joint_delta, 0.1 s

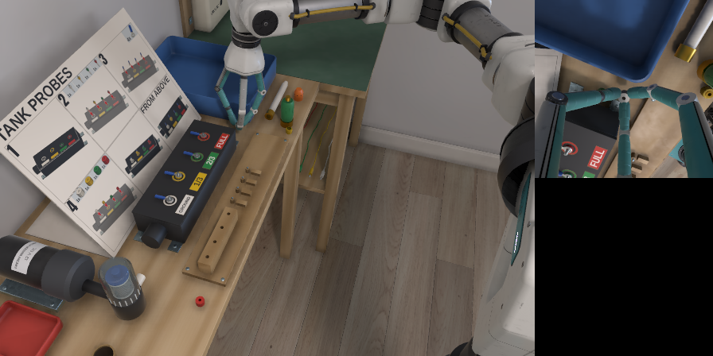R joints 89 59 -83 103 88 -85 -136, 622 -317 35, 6 11 -99, -100 0 -6, 9, tips 0 -11 199, 9 6 199, -9 6 199. Torso joints 264. Base. Camera 204 397 741, 29 -61 -73, -90 -44 1

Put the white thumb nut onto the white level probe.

R509501507501509486500491t500513496i484490493m515490494 B500500500
